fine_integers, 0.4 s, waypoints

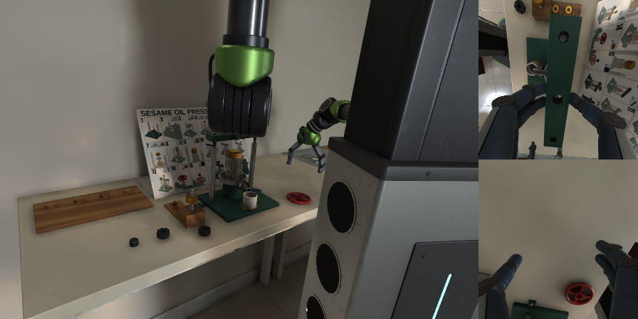R 578 -145 896, 0 0 -100, -65 -76 0, 113, tips 0 -66 146, 12 65 147, -12 65 147. L 442 164 1047, -1 -1 -100, 89 47 -1, 28, tips 0 22 144, 12 -23 146, -12 -23 146. Base. Camera -403 313 1242, 93 -18 -31, -17 -98 8
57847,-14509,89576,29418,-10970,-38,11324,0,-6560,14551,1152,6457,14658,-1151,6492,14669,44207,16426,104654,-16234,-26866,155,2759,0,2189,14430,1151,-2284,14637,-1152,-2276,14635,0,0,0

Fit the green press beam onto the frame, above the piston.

57843,-14516,89577,29416,-10970,-37,11365,0,-6588,14544,1152,6491,14636,-1152,6491,14614,44199,16450,102728,-16234,-26868,154,1301,0,-311,13430,1152,216,13637,-1152,217,13638,24,-3,-2
